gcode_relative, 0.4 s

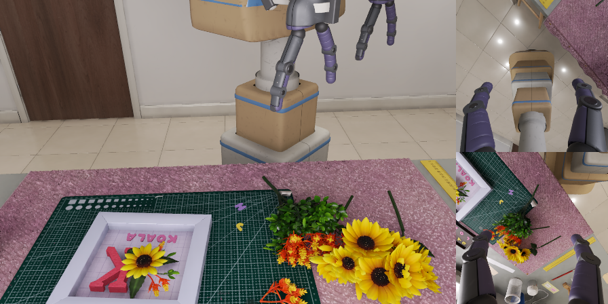R 335 -362 981, 0 0 -100, 0 100 0, 126, tips 0 -74 146, 0 74 147. L 284 -12 963, 0 0 -100, 0 -100 0, 126, tips 0 75 146, 0 -74 147. Camera 649 -847 1198, -62 61 -50, 71 70 -3

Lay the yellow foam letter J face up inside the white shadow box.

T1 G91 G1 X-4.4 Y-15.6 Z-5.2 A0.0 B0.0 C0.0 S109.2
T1 M100 (thumb) 0.0 12.0 0.0
T1 M100 (index) 0.0 -12.0 0.0
